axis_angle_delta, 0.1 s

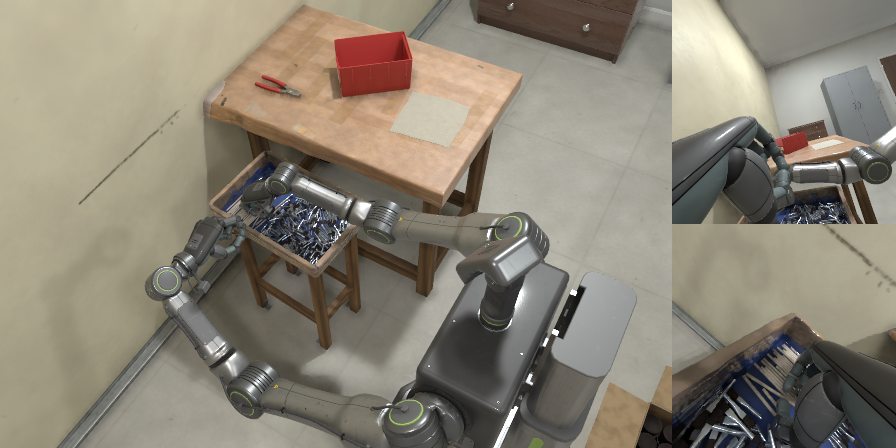R 903 -232 1, 0 0 -100, 99 13 0, 3, tips 21 40 128, 22 71 129, 8 52 88, -12 48 79, -25 46 71. L 712 12 319, -26 -72 -65, -22 70 -68, 0, tips 20 -48 128, 23 -63 131, 8 -53 75, -12 -51 67, -26 -50 61. Camera -52 648 1601, 36 -49 -80, -85 -53 -6

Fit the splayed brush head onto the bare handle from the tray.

right position: -0.1 0.0 -0.3; rotation: -0.63 0.78 0.03 0.4; gripper: 0.4; thumb: 0.0 0.0 -0.1; index: 0.0 0.1 0.1; middle: 0.0 0.0 0.0; ring: 0.0 0.0 0.0; little: 0.0 0.0 0.0
left position: 0.0 0.0 0.0; thumb: 0.5 -2.1 -1.4; index: 0.3 1.8 -1.3; middle: 0.0 0.0 0.0; ring: 0.0 0.0 0.0; little: 0.1 0.0 0.0
